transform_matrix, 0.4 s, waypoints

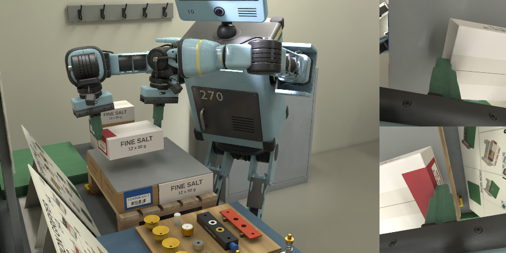R 602 -200 1037, -7 8 -99, 79 -61 -10, 0. L 444 -92 1038, 9 -6 -99, 79 -60 11, 0. Base. Camera 1546 572 1453, -85 -42 -31, -44 90 -1
right matrix: 0.615 0.785 -0.071 0.602 0.788 -0.611 0.076 -0.200 0.016 -0.102 -0.995 1.037; gripper: 0.000
left matrix: 0.603 0.793 0.087 0.444 0.798 -0.600 -0.063 -0.092 0.002 0.107 -0.994 1.038; gripper: 0.000
base: 0.000 0.000 0.000

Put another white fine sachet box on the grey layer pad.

right matrix: 0.649 0.755 -0.094 0.592 0.761 -0.641 0.099 -0.208 0.014 -0.135 -0.991 0.995
left matrix: 0.642 0.759 0.106 0.452 0.767 -0.636 -0.086 -0.101 0.002 0.137 -0.991 0.999
